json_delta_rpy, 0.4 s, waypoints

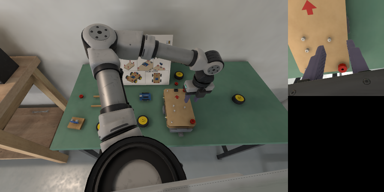R 548 -281 132, -1 0 -100, -3 -100 0, 37. Base. Head -7 54. Camera 242 -9 634, 58 -7 -81, -13 -99 0

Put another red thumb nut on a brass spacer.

{"arm": {"position": {"x": 100.0, "y": -5.4, "z": -13.4}, "rotation": {"roll": -0.1, "pitch": -0.2, "yaw": 46.1}}, "base": {"forward": 0.2, "left": 0.1, "turn_left": 0.0}}
